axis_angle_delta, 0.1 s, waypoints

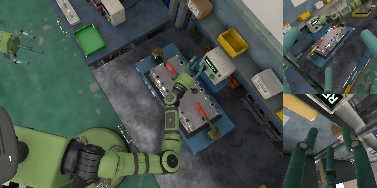R 611 -537 346, 93 -35 7, 13 16 -98, 47. L 419 123 528, -4 -100 -7, -99 3 14, 102. Camera 134 -382 1279, 27 7 -96, 23 -97 -1

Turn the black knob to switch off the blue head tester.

right position: -0.7 -1.2 -8.0; rotation: -0.28 0.38 -0.88 19.3
left position: 0.0 0.0 0.0
